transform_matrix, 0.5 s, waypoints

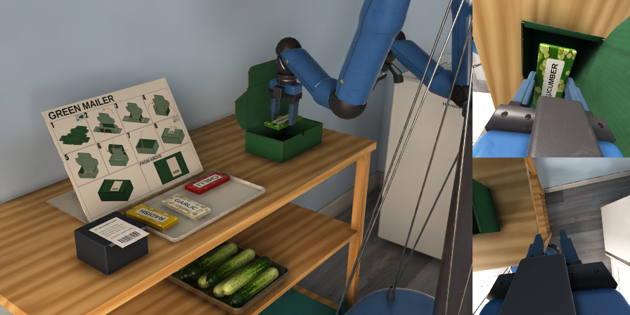R 395 -292 136, 42 -2 -91, 0 -100 2, 34. L 499 33 113, 5 -1 -100, 100 -1 5, 58. Base. Camera -524 1486 731, 59 -70 -39, -77 -64 0
right matrix: 0.906 -0.003 0.423 0.395 0.005 -1.000 -0.018 -0.292 0.423 0.019 -0.906 0.136; gripper: 0.034
left matrix: 0.009 0.998 0.054 0.499 1.000 -0.009 -0.008 0.033 -0.008 0.054 -0.999 0.113; gripper: 0.058
base: 0.000 0.000 0.000

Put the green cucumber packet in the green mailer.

right matrix: 0.906 -0.003 0.423 0.395 0.005 -1.000 -0.018 -0.292 0.423 0.018 -0.906 0.137
left matrix: 0.008 1.000 0.001 0.501 1.000 -0.008 -0.001 0.007 -0.001 0.001 -1.000 0.105; gripper: 0.056
